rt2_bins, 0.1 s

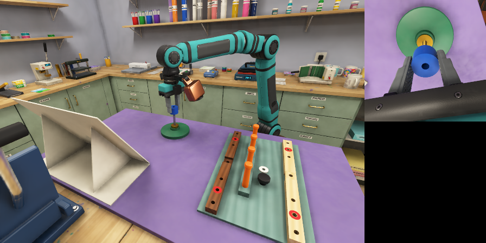R 710 -331 123, 0 0 -100, -98 22 0, 38. Camera 1284 119 440, -72 -51 -47, -56 83 -5

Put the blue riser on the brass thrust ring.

0 128 128 123 128 128 128 188
